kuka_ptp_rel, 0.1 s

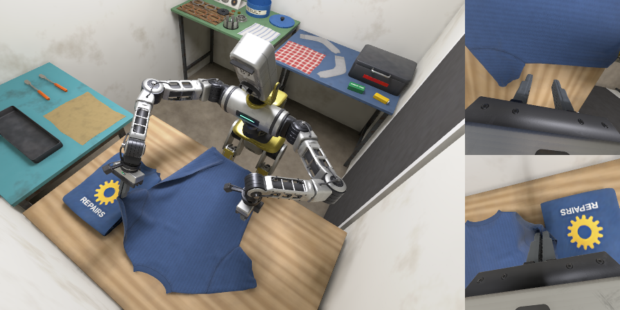R joints 109 32 -110 72 86 -62 42, 654 -216 958, 53 -3 -85, 0 -100 3, 4. L joints 100 47 -83 98 99 -104 -38, 448 217 972, -1 0 -100, -100 1 1, 40. Torso joints 314. Base. Camera 835 322 1841, -53 -27 -80, -55 83 8

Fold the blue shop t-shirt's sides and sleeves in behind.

R: PTP_REL {A1 0.18, A2 0.42, A3 -0.06, A4 1.15, A5 -0.37, A6 -0.09, A7 0.78}
R: GRIP(3.8)
SET_base({forward 3.6, left 0.0, turn_left 0.00})
